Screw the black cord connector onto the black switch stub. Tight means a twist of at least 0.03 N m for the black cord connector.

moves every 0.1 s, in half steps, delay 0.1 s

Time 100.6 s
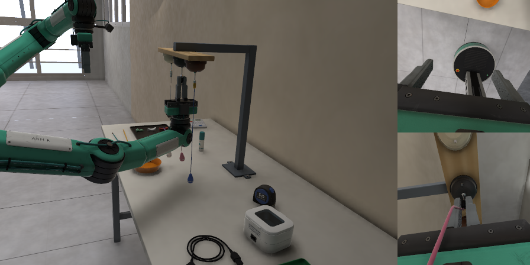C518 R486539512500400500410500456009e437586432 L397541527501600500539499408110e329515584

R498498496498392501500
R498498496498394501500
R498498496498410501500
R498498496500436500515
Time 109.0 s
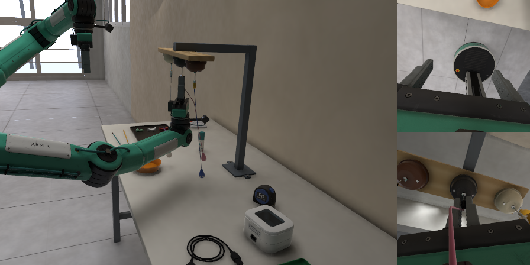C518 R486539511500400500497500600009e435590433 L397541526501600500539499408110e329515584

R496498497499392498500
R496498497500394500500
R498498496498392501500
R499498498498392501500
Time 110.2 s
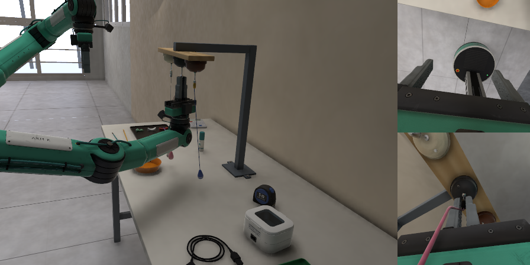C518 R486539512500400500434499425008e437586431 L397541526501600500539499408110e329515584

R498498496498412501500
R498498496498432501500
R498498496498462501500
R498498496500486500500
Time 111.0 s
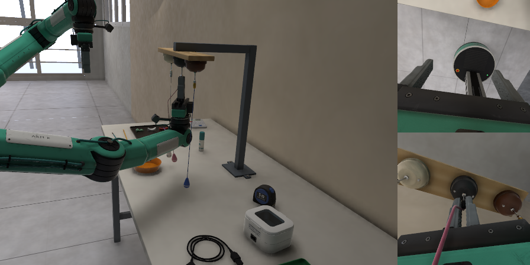C518 R486539512500400500489500401009e438585431 L397541526501600500539499408110e329515584

R498498496500556500508
R498498496500580500500
R498496496502596499500
R498496496502604499500
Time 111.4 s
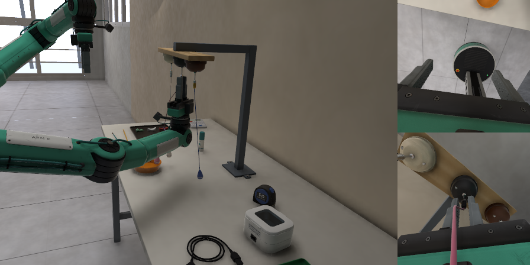C518 R486539512500400501447499415017e438586431 L397541527501600500539499408110e329515584

R498498496502608499500e487510513
R497498495502606499500
R497500495502608499500
R497496495502608499500
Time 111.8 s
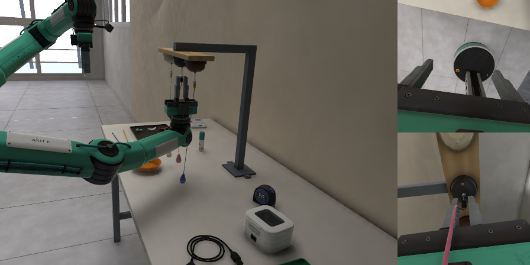C518 R486539512500400500402500478017e436587432 L397541527501600500539499408110e329515584

R498496496502606499500
R496498497502606499500
R496498496503606501500
R496498496502606499500
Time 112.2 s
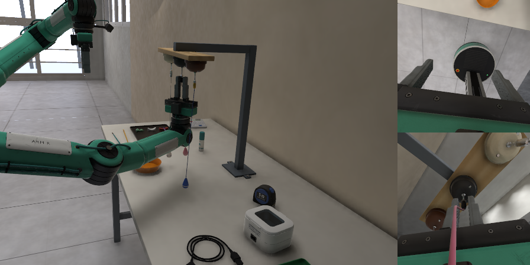C518 R486539512500400500416500554017e436588433 L397541527501600500539499408110e329515584

R498498496502608499500
R498498496502606499500
R496496497502606499500
R497496495500606500500
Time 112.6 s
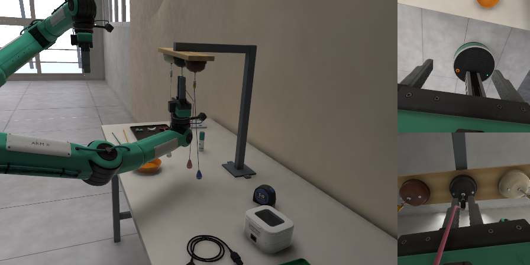C518 R486539512500400499480499598017e435589434 L397541527501600500539499408110e329515584

R497498495502606499500
R499498494502606499500
R496496497502602499500
R498498496502590499500
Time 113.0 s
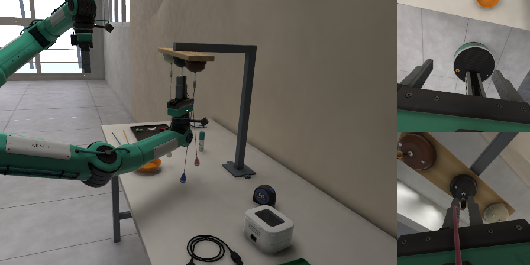C518 R486539512499400500555499583017e434590434 L397541527501600500539499408110e329515584

R498498496500566500483
R497498495500518500500
R497498495500470500500
R497498495500436500500
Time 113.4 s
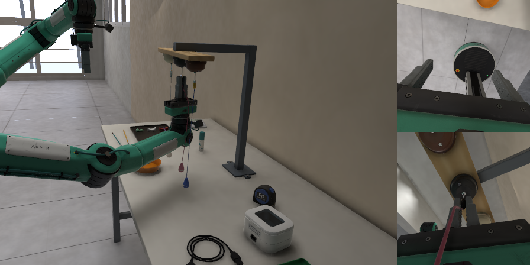C518 R486539512499400500578499562009e434591434 L397541527501600500539499408110e329515584

R497498495500420500500
R498498496500412500500
R498498496500410500500
R496498497498410501500
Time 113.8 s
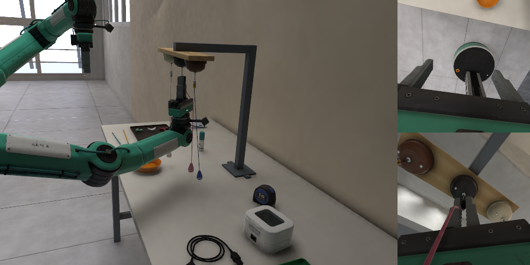C518 R486539511500400500531499595009e434590434 L397541526501600500539499408110e329515584

R496498497500412500500
R498498496500412500500
R498498496499414498500
R498498496500426500500
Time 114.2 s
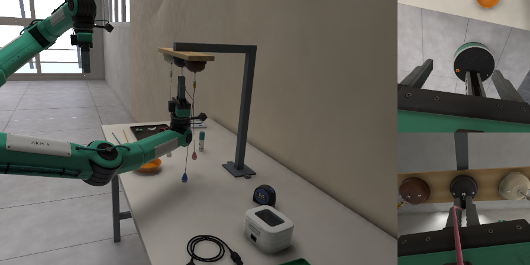C518 R486539511500400500467500594009e435589433 L397541527501600500539499408110e329515584

R496498497500442500500
R496498497498468501500
hold
hold
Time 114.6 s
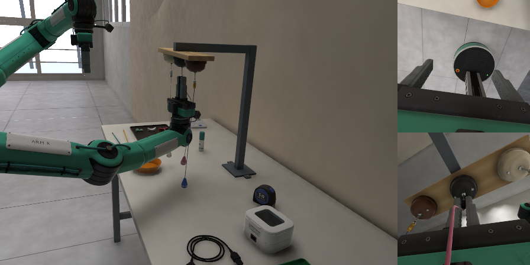C518 R486539511500400500437499577009e436588433 L397541526501600500539499408110e329515584

hold
R496498497500498500515
hold
hold
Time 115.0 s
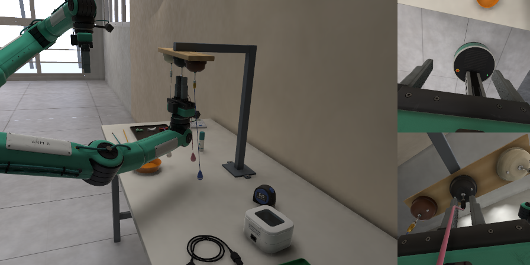C518 R486539512501400500436499577024e436589433 L397541527501600500539499408110e329515584

hold
hold
hold
hold
